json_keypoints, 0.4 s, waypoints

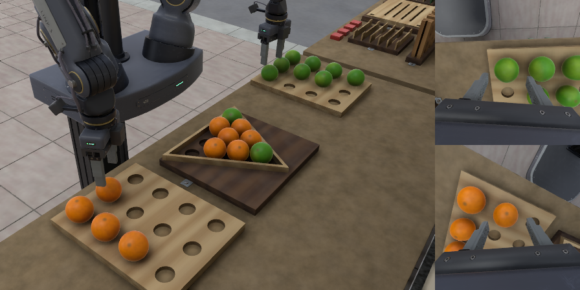R 331 -352 98, 0 0 -100, -51 86 0, 69. L 299 380 98, 0 0 -100, 11 99 0, 70. Base. Camera 952 -806 701, -48 66 -58, 79 61 3
{"right": {"points": [330.9, -352.0, 217.7, 354.3, -390.3, 97.7, 308.5, -313.4, 97.7]}, "left": {"points": [298.1, 380.1, 217.6, 303.8, 424.8, 97.7, 293.6, 335.8, 97.5]}, "base": [0.0, 0.0, 0.000]}

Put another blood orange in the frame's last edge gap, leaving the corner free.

{"right": {"points": [329.3, -359.5, 215.9, 352.1, -397.8, 95.9, 306.6, -320.6, 96.0]}, "left": {"points": [298.1, 380.1, 217.7, 303.8, 424.7, 97.8, 293.6, 335.7, 97.6]}, "base": [-0.1, -0.1, 0.000]}
